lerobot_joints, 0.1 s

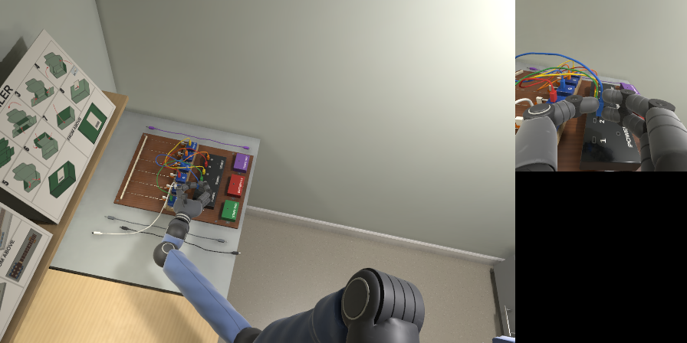R joints 19 -5 41 78 58 3 73, 594 -813 103, -9 -98 -20, -99 6 14, 3, tips 0 -15 158, 15 10 160, -15 11 160. Torso joints 934. Base. Camera 391 41 1557, -1 -56 -83, -98 -16 12
{"j1.pos": 19.2, "j2.pos": -5.1, "j3.pos": 40.7, "j4.pos": 78.3, "j5.pos": 57.7, "j6.pos": 2.5, "j7.pos": 73.5, "grip.pos": 2, "thumb_x.pos": 0.0, "thumb_y.pos": -14.8, "thumb_z.pos": 158.4, "index_x.pos": 15.2, "index_y.pos": 10.4, "index_z.pos": 160.1, "middle_x.pos": -15.2, "middle_y.pos": 10.8, "middle_z.pos": 160.0, "t1.pos": 933.7, "forward.pos": 0.0, "left.pos": 0.0, "turn_left.pos": 0.0}

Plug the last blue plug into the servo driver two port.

{"j1.pos": 19.3, "j2.pos": -5.0, "j3.pos": 40.8, "j4.pos": 77.9, "j5.pos": 57.6, "j6.pos": 2.7, "j7.pos": 73.7, "grip.pos": 0, "thumb_x.pos": 0.0, "thumb_y.pos": -9.9, "thumb_z.pos": 155.8, "index_x.pos": 15.2, "index_y.pos": 6.0, "index_z.pos": 158.1, "middle_x.pos": -15.2, "middle_y.pos": 6.2, "middle_z.pos": 157.9, "t1.pos": 933.7, "forward.pos": 0.0, "left.pos": -0.1, "turn_left.pos": 0.0}
